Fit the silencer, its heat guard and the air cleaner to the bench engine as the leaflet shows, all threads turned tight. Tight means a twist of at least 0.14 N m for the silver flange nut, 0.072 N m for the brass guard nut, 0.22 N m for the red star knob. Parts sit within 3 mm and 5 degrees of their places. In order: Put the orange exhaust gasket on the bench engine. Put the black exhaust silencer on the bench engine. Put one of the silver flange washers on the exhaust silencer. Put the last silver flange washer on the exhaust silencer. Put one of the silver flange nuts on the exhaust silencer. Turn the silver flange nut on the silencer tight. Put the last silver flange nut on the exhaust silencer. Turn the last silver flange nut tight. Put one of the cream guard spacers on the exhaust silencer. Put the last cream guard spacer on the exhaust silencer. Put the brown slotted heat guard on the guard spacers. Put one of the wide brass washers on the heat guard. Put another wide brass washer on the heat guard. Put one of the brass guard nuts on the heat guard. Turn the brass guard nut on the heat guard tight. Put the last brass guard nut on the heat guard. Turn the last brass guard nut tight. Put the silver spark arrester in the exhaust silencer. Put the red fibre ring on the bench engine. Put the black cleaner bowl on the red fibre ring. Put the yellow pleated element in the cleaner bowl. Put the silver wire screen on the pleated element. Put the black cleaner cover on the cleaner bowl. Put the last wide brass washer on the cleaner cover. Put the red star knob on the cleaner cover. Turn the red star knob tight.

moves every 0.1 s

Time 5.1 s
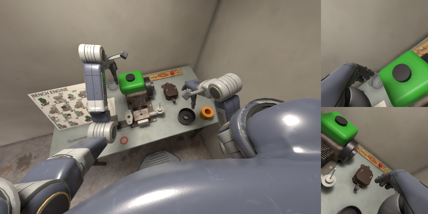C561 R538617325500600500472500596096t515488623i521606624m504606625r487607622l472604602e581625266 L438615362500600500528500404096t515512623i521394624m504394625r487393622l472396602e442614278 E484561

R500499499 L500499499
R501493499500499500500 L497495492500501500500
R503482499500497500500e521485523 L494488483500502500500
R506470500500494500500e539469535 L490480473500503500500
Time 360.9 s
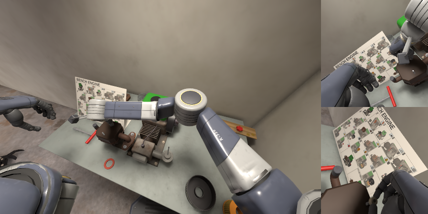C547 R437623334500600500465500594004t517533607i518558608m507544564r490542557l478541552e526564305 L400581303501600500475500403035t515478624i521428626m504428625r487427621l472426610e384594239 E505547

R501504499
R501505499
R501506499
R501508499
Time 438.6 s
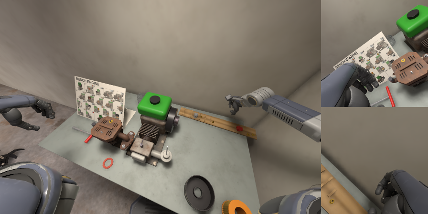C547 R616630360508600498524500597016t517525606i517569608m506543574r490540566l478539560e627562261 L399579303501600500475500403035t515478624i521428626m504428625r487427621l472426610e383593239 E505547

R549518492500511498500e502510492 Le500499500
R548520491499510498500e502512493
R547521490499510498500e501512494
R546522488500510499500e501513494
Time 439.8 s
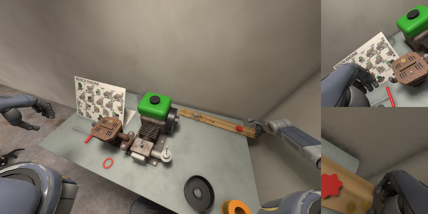C547 R661662338511599492557500582016t517525606i517569608m506543574r490540566l478539560e628579249 L399579303501600500475500403035t515478624i521428626m504428625r487427621l472426610e382593239 E505547

R499502496e500498499
hold
hold
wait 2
R499499499
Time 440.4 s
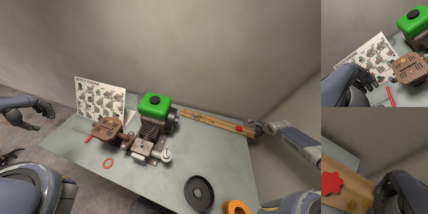C547 R661663338511599492557500582016t517525606i517569608m506543574r490540566l478539560e628579249 L399580303501600500475500403035t515478624i521428626m504428625r487427621l472426610e383593239 E505547

hold
R499499499
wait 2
R501505498500505499500
R502510498501509499500
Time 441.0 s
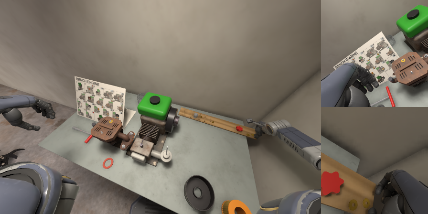C547 R661664337512599491560500580016t517525606i517569608m506543574r490540566l478539560e628580250 L399580303501600500475500403035t515478624i521428626m504428625r487427621l472426610e383593239 E505547

R501512499501506500500
R501511499500502500500
R500509499
R499506499
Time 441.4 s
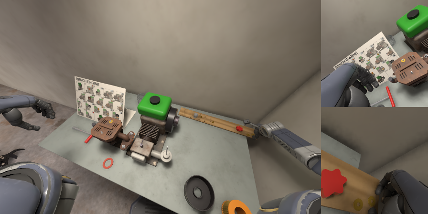C547 R661669337511599491564500577016t517525606i517569608m506543574r490540566l478539560e626584251 L399580303501600500475500403035t515478624i521428626m504428625r487427621l472426610e383593239 E505547

R500503499
hold
hold
Rt500504500i500496500
Rt500505500
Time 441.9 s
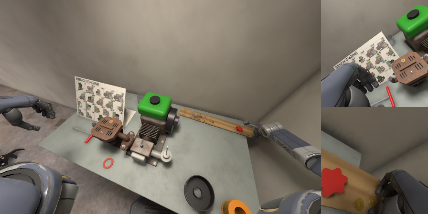C547 R661669337511599491564499577015t517526606i517568607m506543574r490540566l478539560e626584251 L399580303501600500475500403035t515478624i521428626m504428625r487427621l472426610e383593239 E505547

Ri500495500
Ri500496501
Ri500496501
Rt500501500i500496501
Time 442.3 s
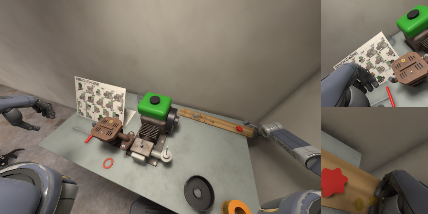C547 R661669337511599491564499577008t517530606i518563607m506543574r490540566l478539560e626584251 L399580303501600500475500403035t515478624i521428626m504428625r487427621l472426610e383593239 E505547

Rt500502500i500495500
Rt500503500i500495500
Rt500501500i500500501
Rt501502499i501498499m500500499l501500499
Rt501503498i501497498m500500497r500500497l501500497
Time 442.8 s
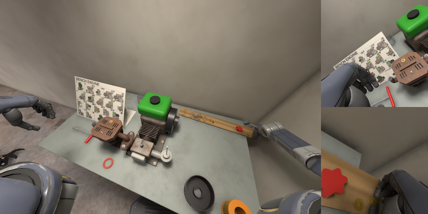C547 R661669337511599491564499577005t517532607i518560608m506543573r490540566l479539559e626584251 L399580303501600500475500403035t515478624i521428626m504428625r487427621l472426610e383593239 E505547

hold
Rt500504498i500495498m500500497r500500497
Rm500500497r500500497l501500497
Rm500500497
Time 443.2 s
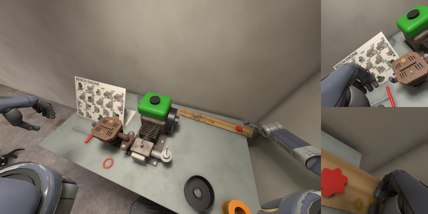C547 R661669337511599491564499577005t517532607i518561608m506543570r490540562l479539556e626584251 L399580303501600500475500403035t515478624i521428626m504428625r487427621l472426610e383593239 E505547

R500499499m500500497r500500497
R500492500m500500497r500501497l500501498
R500483503e503488501
R500472511500498500500
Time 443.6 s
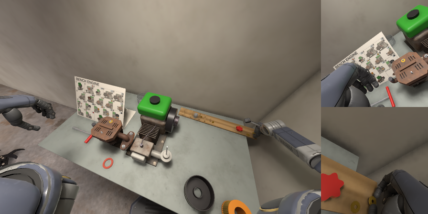C547 R661665338511599491564500577005t517532607i518560608m506543566r490541559l479540553e627582251 L399580303500600500475500403035t515478624i521428626m504428625r487427621l472426610e382593239 E505547

R497465518500495500500m500501498r500501499l500501499
R488461521500493500500
R478459522500492500500e502477509
R469461519500492500500e501477507
